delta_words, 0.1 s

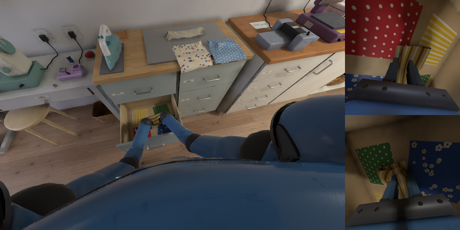R -81 934 457, -13 93 34, 33 36 -87, 26. L -214 933 406, -14 93 34, -34 -36 87, 26. Base. Camera 1334, 0 88 48, 100 0 0

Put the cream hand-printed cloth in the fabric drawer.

R right 3 up 11 near 9 tipnear 4 tipright 2 L right 3 up 11 near 9 tipnear 4 tipright 2 B500500500
